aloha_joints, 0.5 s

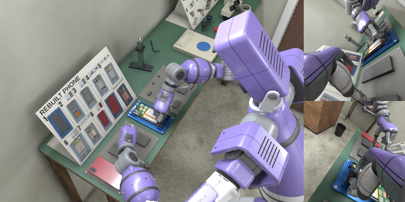R joints 73 27 -50 104 73 -77 -32, 450 10 24, 0 3 -100, 2 100 3, 7, tips 17 31 106, 18 61 107, 6 44 74, -10 41 66. L joints 60 69 -47 109 112 -25 -68, 520 194 58, 47 -27 -84, -31 84 -44, 55, tips 15 1 125, 15 -94 126, 6 -44 74, -10 -40 66. Torso joints 407. Base. Camera 87 708 1159, 32 -52 -79, -85 -53 0
[1.045, 1.202, -0.820, 1.900, 1.950, -0.441, -1.185, 0.58, 0.015, 0.001, 0.125, 0.015, -0.094, 0.126, 0.006, -0.044, 0.074, -0.010, -0.040, 0.066, 1.272, 0.473, -0.879, 1.808, 1.281, -1.347, -0.558, 0.07, 0.017, 0.031, 0.106, 0.018, 0.061, 0.107, 0.006, 0.044, 0.074, -0.010, 0.041, 0.066, 0.407, 0.000, 0.000, 0.000]

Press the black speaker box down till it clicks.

[1.047, 1.199, -0.820, 1.894, 1.951, -0.444, -1.188, 0.58, 0.015, 0.001, 0.125, 0.015, -0.095, 0.126, 0.006, -0.044, 0.074, -0.010, -0.040, 0.066, 1.247, 0.468, -0.892, 1.776, 1.267, -1.318, -0.598, 0.06, 0.018, 0.032, 0.106, 0.018, 0.061, 0.108, 0.006, 0.043, 0.074, -0.010, 0.041, 0.065, 0.407, 0.000, 0.000, 0.000]
